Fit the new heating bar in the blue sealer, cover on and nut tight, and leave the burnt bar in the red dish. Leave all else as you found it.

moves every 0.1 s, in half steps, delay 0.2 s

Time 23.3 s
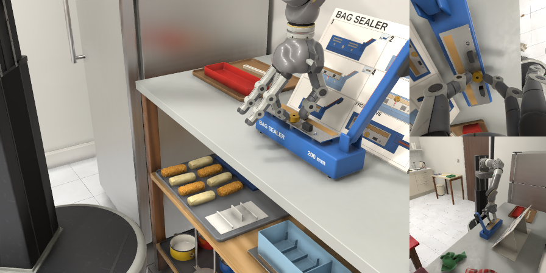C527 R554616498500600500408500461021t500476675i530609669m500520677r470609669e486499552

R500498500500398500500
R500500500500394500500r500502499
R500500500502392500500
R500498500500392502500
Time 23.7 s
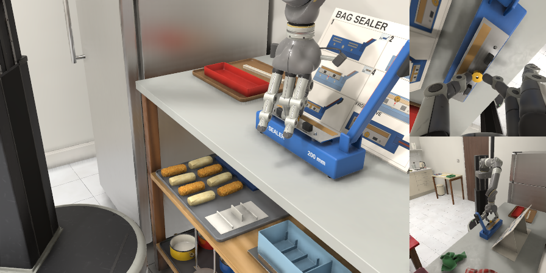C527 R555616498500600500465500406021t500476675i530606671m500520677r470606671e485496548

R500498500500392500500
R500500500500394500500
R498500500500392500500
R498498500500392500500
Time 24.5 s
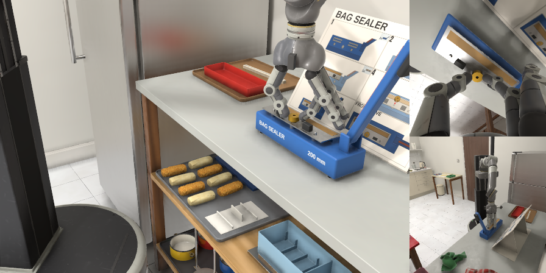C527 R555616499500600500597500477021t500476675i530606671m500520677r470608670e482491535

R498498500500392500500
R498498498500392500500e495498484
R498500498500394500500
R498500498500394500500
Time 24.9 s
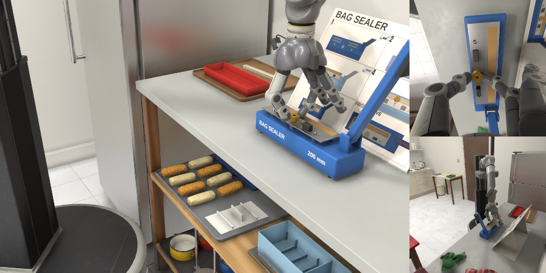C527 R555616499500600500581500558021t500476675i530606671m500520677r470608670e480490530

R498498498500396500500
R498498498500410500500
R500500498500450500500
hold
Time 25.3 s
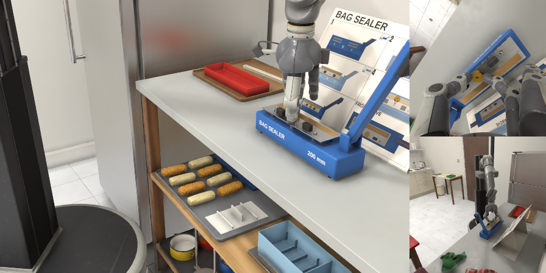C527 R555616499500600500514500599021t500476675i530606672m500521677r470608670e478490525

hold
Rt500507498i500502499m500487496
R498498498t500503499i500501500m500494498
R498492498500506500500t500499500m500501500
R500488498500514500500t500498500m500502500
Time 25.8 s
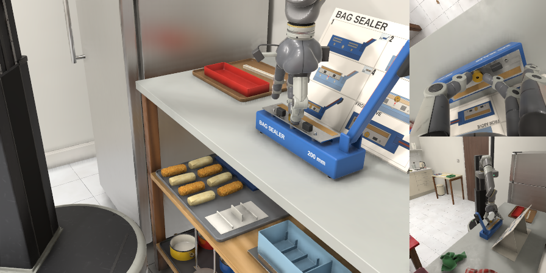C527 R555616499500600500500500600021t500476675i530607671m500521678r470608670e478490525

R500488500500532500500t500496500m500502500
R500492502500556500500m500503500
R502496502500582500500t500497500i500509494m500504500r500507495
R500498500500600502500i500507495r500512491
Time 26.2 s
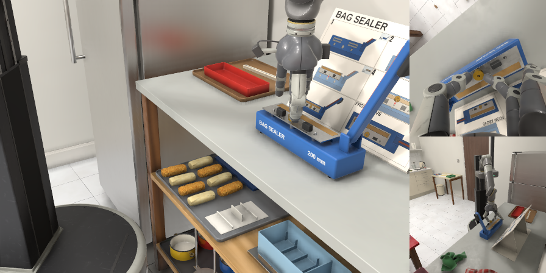C527 R554613498500600500520500598026t500474675i530606672m500523678r470608670e478488526

R500500500500606502500t500498501i500513490r500511491
R500500500500608500500i500509493m500501500r500509492
R500500502500608500500r500505496
R500500500500608500500i500505496
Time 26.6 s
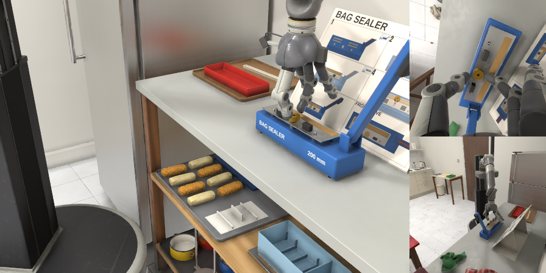C527 R555613498500600500582500557032t500471676i530613667m500527678r470618663e480488532

R500500500500608500500i500505496r500505496
R500500500500608500500i500505496r500505496
R500498500500608500500i500505496
R500498500500608500500i500505495
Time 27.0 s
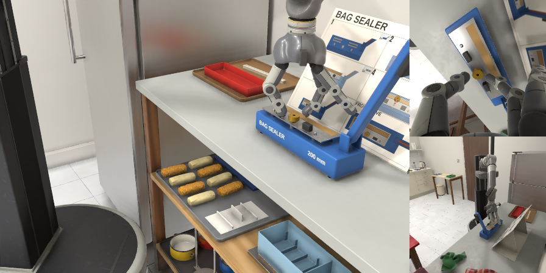C527 R555613498500600500597500475033t500470676i530618663m500527678r470622660e482490537

R498500500500608500500i500504496r500502498
R498502500500608500500i500504496
R500500500498608500500i500503497r500503497
R500500500498608500500
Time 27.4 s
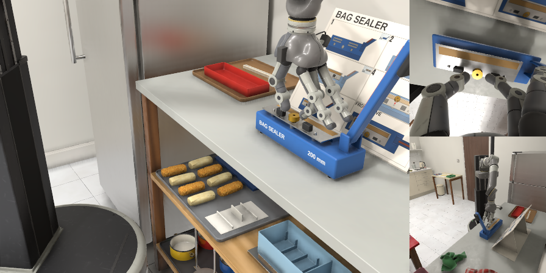C527 R554613498500600501545501411033t500470676i530620661m500527678r470623659e484492543

R500500500500608500500e506518532
R498500500500608500500i500503497
R500500500500606500500i500503497
R500500500500604500500i500503497
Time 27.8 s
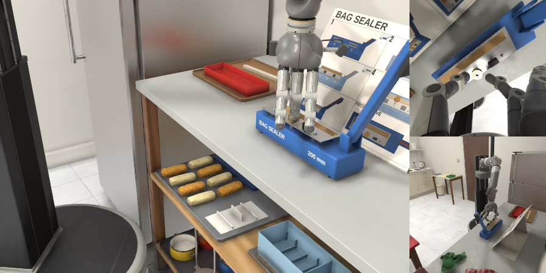C527 R554613498500600500463500407033t500470676i530619662m500527678r470622659e486495550

R500502502500602500500i500503497
R500500502498602500500i500503497
R498500502498602500500i500504496
R500500500500602500500
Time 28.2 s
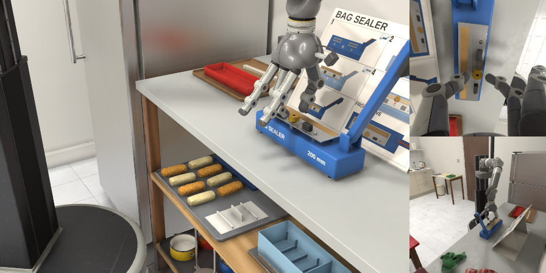C527 R554613498500600500407500464033t500470676i530616664m500527678r470622659e486499555

R500504500500590500500i500506495
R500510498500572500500
R500512500500548500500
R500512502500522500500i500505496
